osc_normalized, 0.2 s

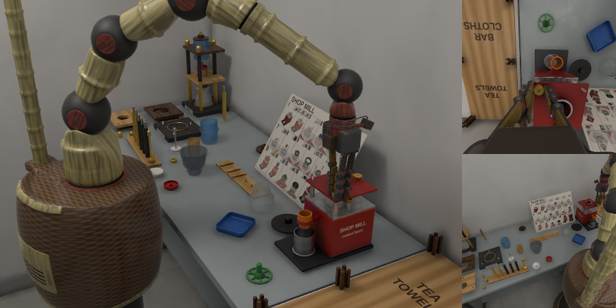R 387 -571 217, 0 0 -100, 28 96 0, 23. Camera -686 -1222 907, 65 62 -43, 69 -73 -2

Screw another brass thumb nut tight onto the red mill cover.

[0.001, 0.002, 0.000, 0.008, -0.001, -0.553, 0.42]
